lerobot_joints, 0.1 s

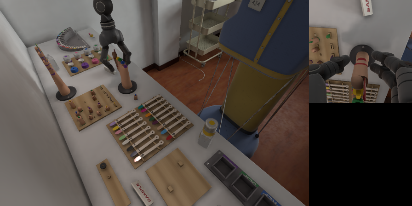R joints 116 60 -121 118 -68 10 -38, 671 -349 894, 6 16 -99, -99 -8 -7, 46, tips 0 -35 177, 15 34 178, -15 33 178. Torso joints 613. Base. Camera 853 332 1365, -32 -58 -75, -85 53 -5
{"j1.pos": 116.2, "j2.pos": 59.9, "j3.pos": -120.8, "j4.pos": 117.8, "j5.pos": -67.8, "j6.pos": 9.9, "j7.pos": -38.3, "grip.pos": 30, "thumb_x.pos": 0.0, "thumb_y.pos": -35.4, "thumb_z.pos": 176.8, "index_x.pos": 15.2, "index_y.pos": 33.8, "index_z.pos": 178.4, "middle_x.pos": -15.2, "middle_y.pos": 32.8, "middle_z.pos": 177.9, "t1.pos": 613.2, "forward.pos": 0.0, "left.pos": 0.0, "turn_left.pos": 0.0}

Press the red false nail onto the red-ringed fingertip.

{"j1.pos": 116.6, "j2.pos": 58.9, "j3.pos": -120.9, "j4.pos": 117.5, "j5.pos": -69.3, "j6.pos": 10.3, "j7.pos": -37.9, "grip.pos": 31, "thumb_x.pos": 0.0, "thumb_y.pos": -35.5, "thumb_z.pos": 176.7, "index_x.pos": 15.2, "index_y.pos": 33.9, "index_z.pos": 178.3, "middle_x.pos": -15.2, "middle_y.pos": 33.2, "middle_z.pos": 177.8, "t1.pos": 613.2, "forward.pos": 0.0, "left.pos": 0.0, "turn_left.pos": 0.0}
